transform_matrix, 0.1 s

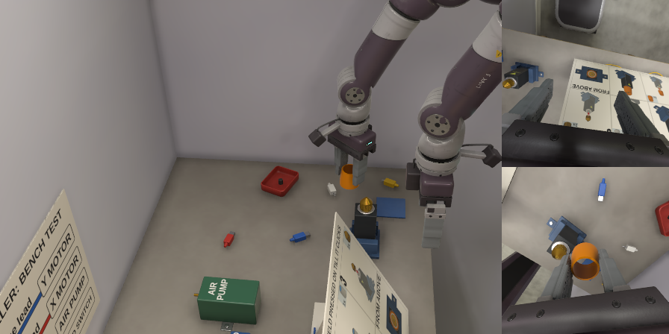R 478 -164 182, 1 -1 -100, 75 -67 1, 41. L 336 99 298, 0 0 -100, 0 100 0, 94. Base. Camera 459 957 1088, 16 -77 -62, -99 -15 -7
right matrix: 0.667 0.745 0.011 0.478 0.745 -0.667 -0.009 -0.164 0.001 0.014 -1.000 0.182; gripper: 0.041
left matrix: -1.000 0.000 -0.003 0.336 0.000 1.000 0.001 0.099 0.003 0.001 -1.000 0.298; gripper: 0.094
base: 0.000 0.000 0.000

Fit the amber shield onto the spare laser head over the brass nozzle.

right matrix: 0.640 0.768 0.001 0.449 0.768 -0.640 -0.001 -0.138 0.000 0.001 -1.000 0.178; gripper: 0.031
left matrix: -1.000 0.000 -0.001 0.336 0.000 1.000 0.000 0.099 0.001 0.000 -1.000 0.298
